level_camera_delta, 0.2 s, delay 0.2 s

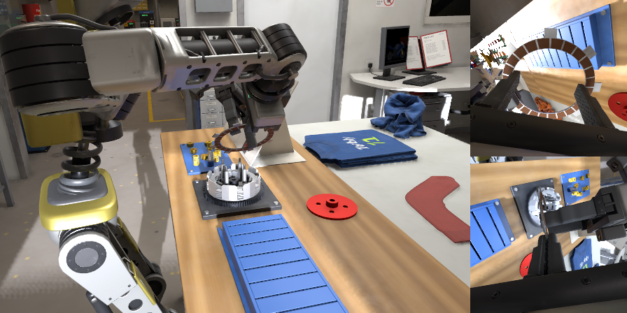R 25 204 671, -17 71 69, -17 -71 69, 2. L 13 243 717, 17 70 -69, 40 59 70, 81. Base. Camera 468, -1 37 93, 100 2 0

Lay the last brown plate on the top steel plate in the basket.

R500500500500500500520 L500500501500500500502 B500500500
